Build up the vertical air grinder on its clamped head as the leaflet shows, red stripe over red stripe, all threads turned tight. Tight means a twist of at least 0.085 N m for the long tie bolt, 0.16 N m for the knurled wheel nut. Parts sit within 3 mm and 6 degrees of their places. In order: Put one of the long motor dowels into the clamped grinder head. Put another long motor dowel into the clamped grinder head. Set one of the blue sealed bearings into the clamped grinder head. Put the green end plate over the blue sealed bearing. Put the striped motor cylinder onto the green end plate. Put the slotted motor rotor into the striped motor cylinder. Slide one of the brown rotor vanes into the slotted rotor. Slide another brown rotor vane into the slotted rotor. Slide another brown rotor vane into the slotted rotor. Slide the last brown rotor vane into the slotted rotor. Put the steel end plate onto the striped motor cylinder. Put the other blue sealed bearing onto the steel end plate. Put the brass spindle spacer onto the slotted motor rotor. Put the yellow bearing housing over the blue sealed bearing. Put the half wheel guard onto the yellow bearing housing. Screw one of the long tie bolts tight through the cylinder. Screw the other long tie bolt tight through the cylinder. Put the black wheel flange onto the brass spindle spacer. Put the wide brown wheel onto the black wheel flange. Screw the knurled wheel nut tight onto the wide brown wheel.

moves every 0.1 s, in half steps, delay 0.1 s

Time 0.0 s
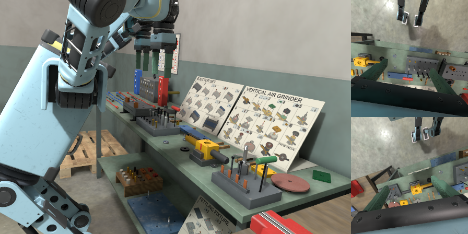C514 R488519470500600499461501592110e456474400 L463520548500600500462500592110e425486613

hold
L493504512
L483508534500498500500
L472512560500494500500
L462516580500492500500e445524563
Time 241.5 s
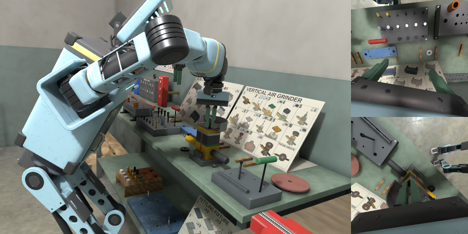C514 R535564482500600500401500513008e493493420 L504540610501600500483500599106e455521658

R499498497499382502500
R500500500499382502500e507520492
R500502500499384502500
R500500500499384502500
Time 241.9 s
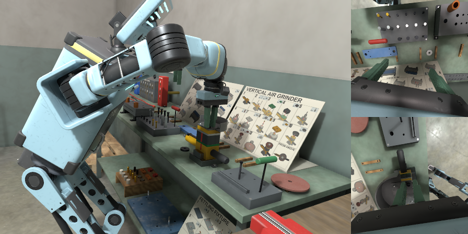C514 R535563482500600500421500438018e495498417 L504540609501600500483500599106e455521658

R500500500499382502500
R500500500499382502500
R500500500499384502500e506518496
R500500500499384502500
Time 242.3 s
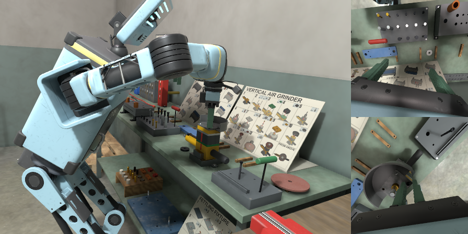C514 R535563482500600500497500400018e497504415 L504540610501600500483500599106e455521658

R499500502499382502500
R500502500499384502500e505516498
R500500500499384502500
R500500500499382502500
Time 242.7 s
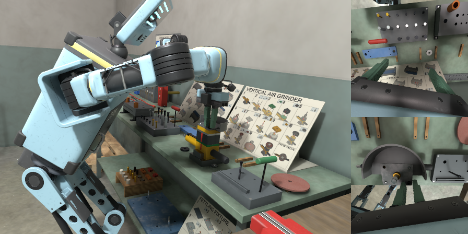C514 R535563482500600500575500433018e498507415 L504540610501600500483500599106e455521658

R500500500499382502500
R500500500499384502500e504514499
R500500500499384502500
R500500500499384502500
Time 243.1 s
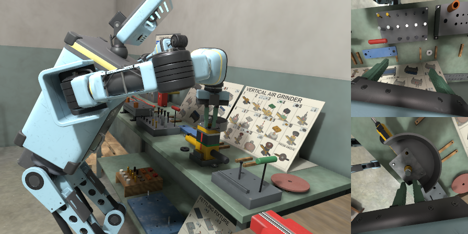C514 R535563482500600500599500514018e499511414 L504540610501600500483500599106e455521658

R499500502499382502500e503512499
R500500500499382502500
R500500500499382502500
R500500500499384502500
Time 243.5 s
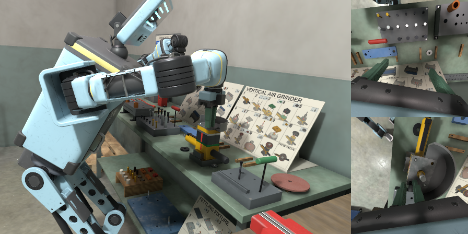C514 R535563482500600500552500585018e500514414 L504540610501600500483500599106e455521658

R500502500499384502500e503512499
R500500500499384502500
R500500500499382502500
R500502500499390502500e501510498
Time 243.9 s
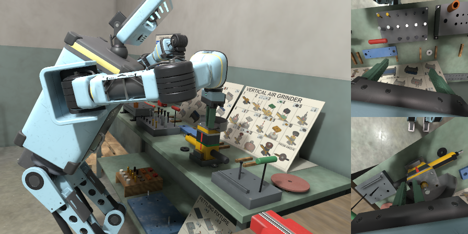C514 R535563482500600500469500595018e501517414 L504539610501600500483500599106e455521658

R500500500500432500500
R500498500500476500500
hold
hold
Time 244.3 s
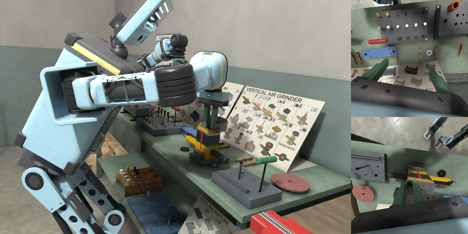C514 R535563482500600500425500566018e501519414 L504540610501600500483500599106e455521658

R500502500500548500482
R500502500500598500500
R500500500501616498500e497486501
R501500496499618497500
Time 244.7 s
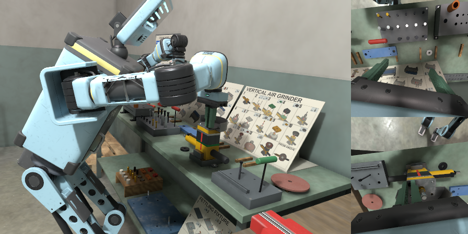C514 R534563482500600500452500588008e501518414 L504540610501600500483500599106e455521658

R501500496501618498500
R501500496501618498500e496482501
R502498494499618497500
R502498494498618499500
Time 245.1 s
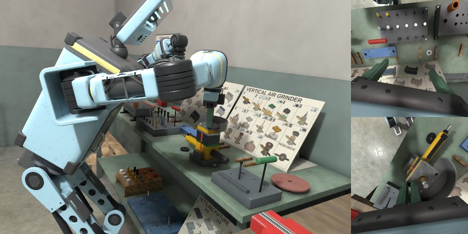C514 R534563483500600501536499593008e500515414 L504540610501600500483500599106e455521658

R503498492498618499500
R501498492499612497500e492480497
R501498492499586497500e492480497
R499498491498558499500
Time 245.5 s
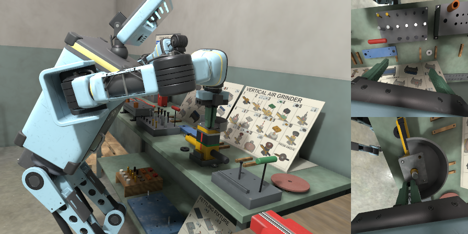C514 R535563483500600501594500533008e499512414 L504540610501600500483500599106e455521658

R499498491497544501500
R499498491497540501500
R499498491498538499500
R497498490498544499500
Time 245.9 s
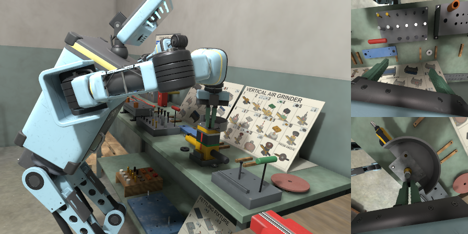C514 R535563483500600501600500497008e499511414 L504540610501600500483500599106e455521658

R497498490498572499500
R497498490497594501500e495482502
R497498490497582501500e494478504
R497498490497556501500
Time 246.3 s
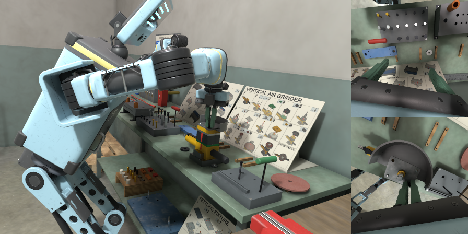C514 R535563483501600501586500449008e498509414 L504540610501600500483500599106e455521658

R495498490497542501500
R495498492497540501500
R495498492497540501500
R495498492497544501500
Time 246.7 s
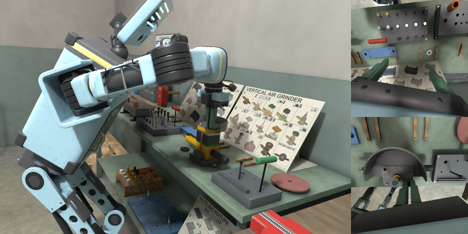C514 R535563483501600501562501421008e498507415 L504540610501600500483500599106e455521658

R495498492497570501500
R495498492497600501500e494480504
R495498492497614501500e490470505
R494498493500618500500
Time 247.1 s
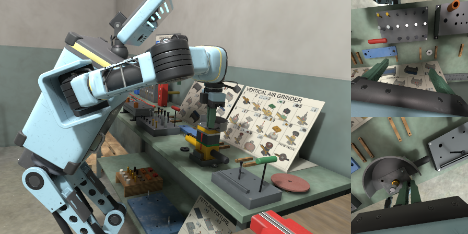C514 R535563483501600501514501401008e497505415 L504540610501600500483500599106e455521658

R494498493500618500500
R494498493499618502500
R496498494499618502500e490472509
R495498496498612499500
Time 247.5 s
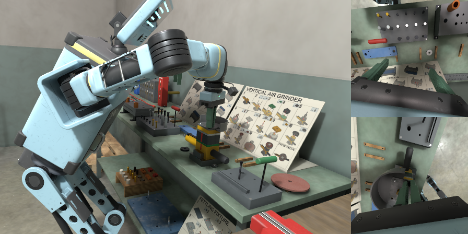C514 R535564482501600501433501426008e496500416 L504540610501600500483500599106e455521658

R498500499500476500500
hold
hold
hold
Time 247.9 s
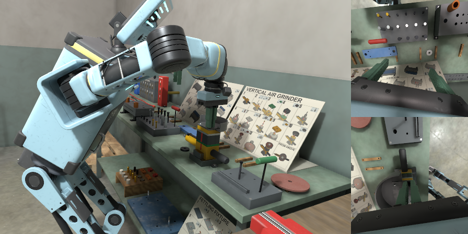C514 R535564482501600501422501437008e495499417 L504540610501600500483500599106e455521658

hold
R498500499500460500510
R498500499497422501500
R498500499497408501500
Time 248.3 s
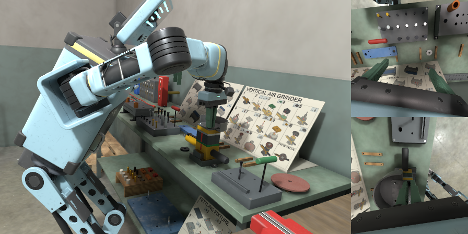C514 R535564482501600501432502426009e495500416 L504540610501600500483500599106e455521658

R500500500499408502500
R500500500499408502500
R501500498497408501500e504510499
R500500500499408502500
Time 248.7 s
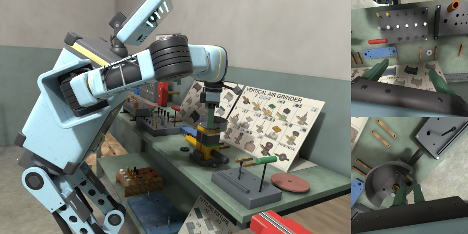C514 R535564482500600500495500400018e497505415 L504540610501600500483500599106e455521658

R500500500499414502500
R500500500500448500500
R502500501500482500500
R500500500
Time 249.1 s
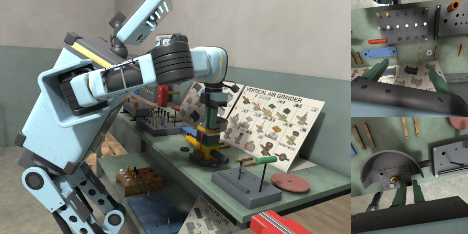C514 R535563482500600500549500413018e498507415 L504540610501600500483500599106e455521658

R500500500500500500500
R500500500500504500482
R500500500500520500500
R500500500500536500500
